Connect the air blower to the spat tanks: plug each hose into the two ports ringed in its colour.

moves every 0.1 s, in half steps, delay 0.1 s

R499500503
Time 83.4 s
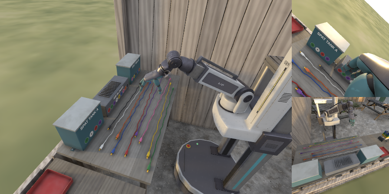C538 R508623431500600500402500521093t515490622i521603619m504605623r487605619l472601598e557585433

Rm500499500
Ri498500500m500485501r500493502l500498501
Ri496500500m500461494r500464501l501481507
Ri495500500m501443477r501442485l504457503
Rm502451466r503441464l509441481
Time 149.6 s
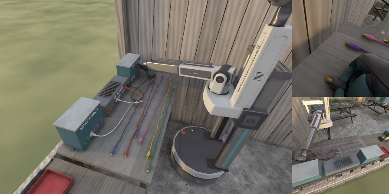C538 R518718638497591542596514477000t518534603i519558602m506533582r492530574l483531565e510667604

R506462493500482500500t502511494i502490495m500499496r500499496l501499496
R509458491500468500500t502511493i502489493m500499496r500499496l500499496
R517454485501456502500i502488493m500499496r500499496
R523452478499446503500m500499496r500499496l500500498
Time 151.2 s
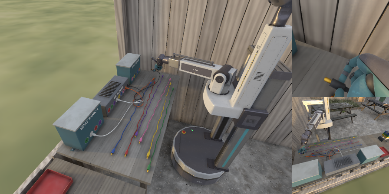C538 R523693616461592498532516593000t517535604i521559604m507533570r492529564l483531556e557642574

R377536502498490501500t504521485i504480484
R374542504t504523483i505478482
R392544505t504524482i505478481
R410542507
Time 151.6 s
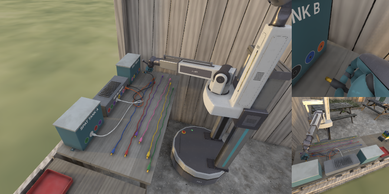C538 R499700617461592494525517595000t518535604i519559603m507533570r492529564l483531556e537648577

R437538507
R457532507
R478518504t504522483i505479483r500500498
R492506502t503518487i504482487m500499499l501500499
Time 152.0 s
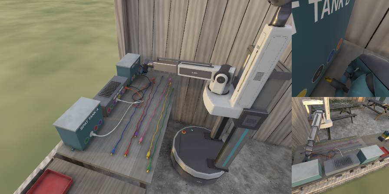C538 R487707618461592494525517595000t518536604i519559603m507533570r492529564l483531556e523655579

Rt503514491i503486491m500499498r500499497l501500498
Rt501510493i502489493
Rm501500500r499500499l500500501
R496500502501500502500m500501501
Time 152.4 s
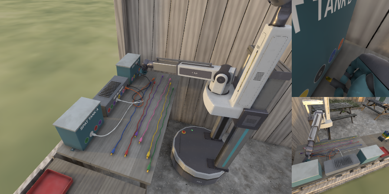C538 R486708618460592494525517595000t518536604i519560604m507532568r493528562l483531554e523656579

R492500506502498504500
R490502507502498504500
R490502507500498504500
R491500504
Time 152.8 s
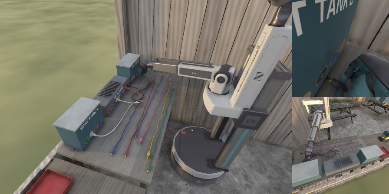C538 R485708619458591495524516596000t518536604i519560604m507532569r492528563l483531555e522656580

R490500502
R490500502
R489500505
R489500505
